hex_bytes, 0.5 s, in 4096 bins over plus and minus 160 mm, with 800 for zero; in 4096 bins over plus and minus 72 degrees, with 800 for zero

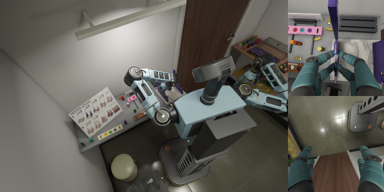R 658 846 677, -1 100 0, -96 0 -28, 112, tips 19 -66 131, 19 66 131, -19 66 131, -19 -66 131. L 80 945 748, -27 90 34, 85 6 53, 0, tips 19 8 130, 19 -7 130, -19 -5 129, -19 4 128. Base. Camera 1061, -6 81 59, 100 8 0

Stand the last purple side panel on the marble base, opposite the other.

8067FF7FF8008008000008008008008008008008008008008008008007AC80C89E800800800FFF8008008008007FA80C8008008008007F07EA800800800
